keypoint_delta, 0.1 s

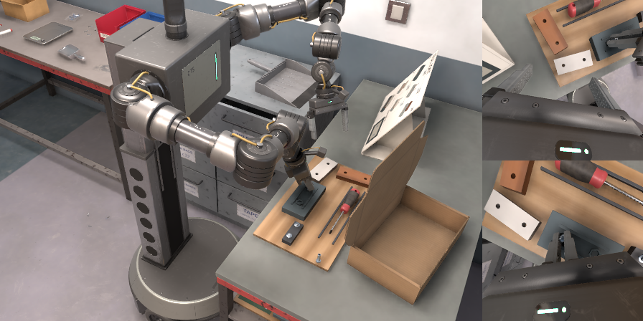R 224 1057 1082, 43 90 5, 11 0 -99, 8. L 302 968 1251, 16 90 -40, -93 0 -36, 110. Base. Camera 1114, 0 66 75, 100 0 0

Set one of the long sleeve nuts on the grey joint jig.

R500500500498500518502500482 L500500500 B500500500
